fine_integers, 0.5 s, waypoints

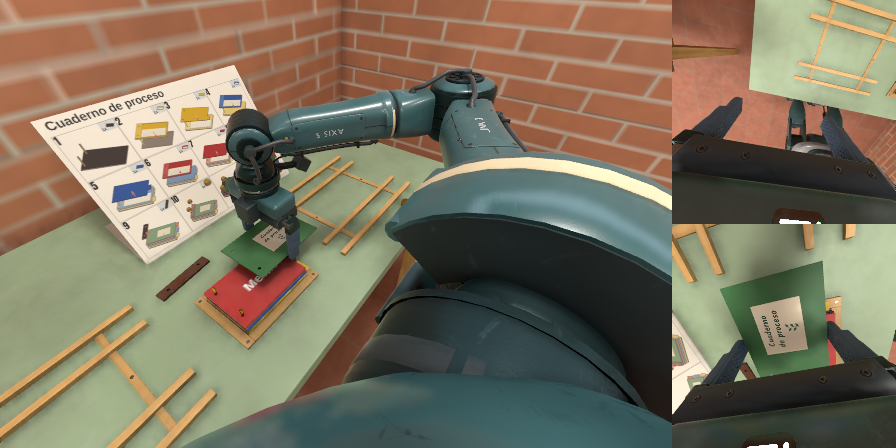R 409 -304 74, 5 -2 -100, -100 -2 -5, 109. L 304 284 322, 0 0 -100, 0 -100 0, 110. Base. Head -54 43. Camera 78 -67 469, 43 -59 -68, -81 -59 0
40947,-30439,7357,-22266,21857,-783,10893,30390,28425,32161,31415,-13,-11,11000,0,0,0,-9365,7500

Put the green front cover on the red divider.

38661,-25984,6800,-22173,21892,-820,10330,30399,28428,32177,31410,-11,-10,11000,-4,2,-1,-9359,7500
